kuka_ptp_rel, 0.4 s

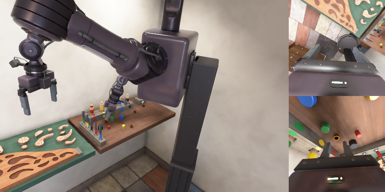R joints 54 53 -97 92 -32 -20 -100, 463 -215 52, 28 19 -94, -57 82 0, 40. L joints 146 55 -143 116 -75 24 140, 426 307 400, 0 0 -100, 0 -100 0, 110. Torso joints 898. Base. Camera -122 764 765, 28 -86 -43, -93 -36 9

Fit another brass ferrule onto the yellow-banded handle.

R: PTP_REL {A1 -1.54, A2 -2.61, A3 -1.84, A4 -4.67, A5 3.49, A6 1.61, A7 -1.94}
